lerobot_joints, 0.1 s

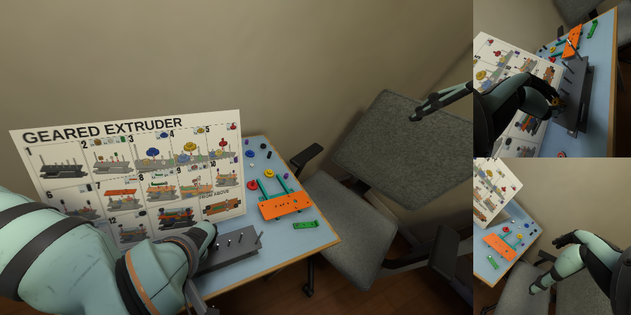R joints -67 78 123 120 147 -103 51, 313 -431 356, 0 1 -100, 100 0 0, 81, tips 13 -10 103, 18 89 104, 3 90 105. L joints 110 35 -86 139 75 -93 122, 350 -53 87, 1 -2 -100, -76 65 -2, 13, tips 13 -26 104, 19 -52 105, 5 -51 105. Torso joints 120. Base. Head -21 29. Camera 234 -35 483, 63 -32 -71, -35 -93 11
{"right_j1.pos": -66.5, "right_j2.pos": 78.2, "right_j3.pos": 123.3, "right_j4.pos": 120.4, "right_j5.pos": 147.3, "right_j6.pos": -102.9, "right_j7.pos": 50.9, "right_grip.pos": 100, "right_thumb_x.pos": 12.6, "right_thumb_y.pos": -10.3, "right_thumb_z.pos": 103.3, "right_index_x.pos": 17.8, "right_index_y.pos": 89.0, "right_index_z.pos": 104.3, "right_middle_x.pos": 3.4, "right_middle_y.pos": 89.6, "right_middle_z.pos": 105.3, "left_j1.pos": 109.8, "left_j2.pos": 35.4, "left_j3.pos": -85.7, "left_j4.pos": 138.5, "left_j5.pos": 74.8, "left_j6.pos": -92.8, "left_j7.pos": 122.3, "left_grip.pos": 16, "left_thumb_x.pos": 13.2, "left_thumb_y.pos": -26.2, "left_thumb_z.pos": 103.9, "left_index_x.pos": 19.3, "left_index_y.pos": -51.9, "left_index_z.pos": 104.7, "left_middle_x.pos": 5.1, "left_middle_y.pos": -51.5, "left_middle_z.pos": 104.7, "t1.pos": 120.1, "forward.pos": 0.0, "left.pos": 0.0, "turn_left.pos": 0.0, "pan.pos": -21.4, "tilt.pos": 29.2}

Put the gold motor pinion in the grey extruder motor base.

{"right_j1.pos": -66.5, "right_j2.pos": 78.2, "right_j3.pos": 123.2, "right_j4.pos": 120.4, "right_j5.pos": 147.3, "right_j6.pos": -102.9, "right_j7.pos": 50.9, "right_grip.pos": 100, "right_thumb_x.pos": 12.6, "right_thumb_y.pos": -10.3, "right_thumb_z.pos": 103.3, "right_index_x.pos": 17.8, "right_index_y.pos": 89.0, "right_index_z.pos": 104.3, "right_middle_x.pos": 3.4, "right_middle_y.pos": 89.6, "right_middle_z.pos": 105.3, "left_j1.pos": 109.0, "left_j2.pos": 35.0, "left_j3.pos": -86.3, "left_j4.pos": 138.4, "left_j5.pos": 73.7, "left_j6.pos": -93.0, "left_j7.pos": 122.6, "left_grip.pos": 1, "left_thumb_x.pos": 14.2, "left_thumb_y.pos": -35.9, "left_thumb_z.pos": 100.9, "left_index_x.pos": 18.6, "left_index_y.pos": -46.8, "left_index_z.pos": 103.0, "left_middle_x.pos": 5.0, "left_middle_y.pos": -46.6, "left_middle_z.pos": 102.7, "t1.pos": 120.1, "forward.pos": -0.1, "left.pos": 0.0, "turn_left.pos": 0.0, "pan.pos": -21.4, "tilt.pos": 29.2}
